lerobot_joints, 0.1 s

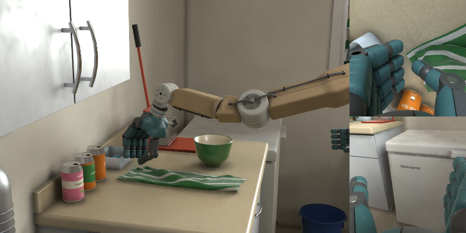R joints 28 35 26 122 -84 -26, 596 -352 849, 52 84 -13, 85 -53 -2, 156, tips 0 -96 181, 43 93 184, 14 93 184, -14 93 184, -43 93 184. L joints 43 56 41 -143 75 163, 615 748 970, 31 27 -91, -93 -12 -35, 14, tips 0 21 180, 43 -18 183, 14 -18 183, -14 -18 183, -43 -18 183. Torso joints 552. Camera -901 1495 1521, 84 -50 -23, -51 -86 0
{"right_j1.pos": 27.8, "right_j2.pos": 34.8, "right_j3.pos": 26.2, "right_j4.pos": 122.5, "right_j5.pos": -83.9, "right_j6.pos": -25.8, "right_grip.pos": 100, "right_thumb_x.pos": 0.0, "right_thumb_y.pos": -95.9, "right_thumb_z.pos": 180.6, "right_index_x.pos": 42.7, "right_index_y.pos": 92.9, "right_index_z.pos": 183.7, "right_middle_x.pos": 14.2, "right_middle_y.pos": 92.9, "right_middle_z.pos": 183.7, "right_ring_x.pos": -14.2, "right_ring_y.pos": 92.9, "right_ring_z.pos": 183.7, "right_little_x.pos": -42.7, "right_little_y.pos": 92.9, "right_little_z.pos": 183.7, "left_j1.pos": 42.6, "left_j2.pos": 56.5, "left_j3.pos": 41.3, "left_j4.pos": -142.5, "left_j5.pos": 74.7, "left_j6.pos": 163.3, "left_grip.pos": 9, "left_thumb_x.pos": 0.0, "left_thumb_y.pos": 21.2, "left_thumb_z.pos": 180.0, "left_index_x.pos": 42.7, "left_index_y.pos": -18.3, "left_index_z.pos": 183.5, "left_middle_x.pos": 14.2, "left_middle_y.pos": -18.3, "left_middle_z.pos": 183.5, "left_ring_x.pos": -14.2, "left_ring_y.pos": -18.3, "left_ring_z.pos": 183.5, "left_little_x.pos": -42.7, "left_little_y.pos": -18.4, "left_little_z.pos": 183.5, "t1.pos": 552.1}

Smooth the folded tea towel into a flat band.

{"right_j1.pos": 27.9, "right_j2.pos": 34.9, "right_j3.pos": 26.1, "right_j4.pos": 122.5, "right_j5.pos": -83.9, "right_j6.pos": -25.8, "right_grip.pos": 100, "right_thumb_x.pos": 0.0, "right_thumb_y.pos": -95.8, "right_thumb_z.pos": 180.6, "right_index_x.pos": 42.7, "right_index_y.pos": 92.8, "right_index_z.pos": 183.7, "right_middle_x.pos": 14.2, "right_middle_y.pos": 92.8, "right_middle_z.pos": 183.7, "right_ring_x.pos": -14.2, "right_ring_y.pos": 92.8, "right_ring_z.pos": 183.7, "right_little_x.pos": -42.7, "right_little_y.pos": 92.8, "right_little_z.pos": 183.7, "left_j1.pos": 39.7, "left_j2.pos": 59.0, "left_j3.pos": 46.6, "left_j4.pos": -138.8, "left_j5.pos": 79.6, "left_j6.pos": 162.6, "left_grip.pos": 9, "left_thumb_x.pos": 0.0, "left_thumb_y.pos": 21.2, "left_thumb_z.pos": 179.7, "left_index_x.pos": 42.7, "left_index_y.pos": -18.9, "left_index_z.pos": 183.5, "left_middle_x.pos": 14.2, "left_middle_y.pos": -18.9, "left_middle_z.pos": 183.5, "left_ring_x.pos": -14.2, "left_ring_y.pos": -18.9, "left_ring_z.pos": 183.5, "left_little_x.pos": -42.7, "left_little_y.pos": -18.4, "left_little_z.pos": 184.5, "t1.pos": 552.2}
